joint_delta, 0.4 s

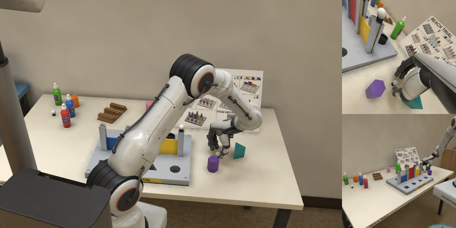R joints 31 42 94 39 54 -126, 644 -194 803, 0 0 -100, 74 67 0, 38, tips 21 36 176, 34 94 178, 9 97 178, -14 57 94, -30 56 84. Torso joints 505. Base. Camera -490 -313 1736, 80 24 -56, 30 -95 2

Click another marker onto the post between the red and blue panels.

R500514498513491488490t500504500i500494500m500493500r500500500l500500500 B500500500
